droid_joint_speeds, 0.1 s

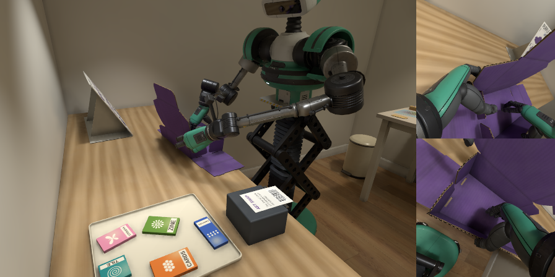R joints 28 20 -41 111 20 -101 42, 411 -66 36, -33 -3 -94, 94 5 -33, 78, tips 19 12 125, 21 105 125, 4 105 125, -12 107 121, -28 103 103. L joints 72 52 -91 89 129 -23 29, 539 73 105, -19 -90 -40, -94 6 33, 70, tips 15 -1 124, 24 -86 125, 6 -86 125, -10 -41 64, -21 -39 58. Torso joints 294. Base. Camera 857 893 475, -40 -83 -39, -90 43 1

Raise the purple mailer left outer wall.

[0.00, 0.00, 0.00, 0.00, 0.00, 0.00, 0.00, 0.17, 0.000, 0.000, 0.000, 0.000, 0.000, 0.000, 0.000, 0.000, 0.000, 0.000, 0.000, 0.000, 0.000, 0.000, 0.000, 0.00, 0.02, 0.00, 0.02, 0.00, 0.00, 0.00, 0.28, 0.000, -0.015, -0.001, 0.000, 0.000, 0.000, 0.000, 0.000, 0.000, 0.000, 0.010, 0.005, 0.000, 0.000, 0.000, 0.000, 0.000, 0.000, 0.00]
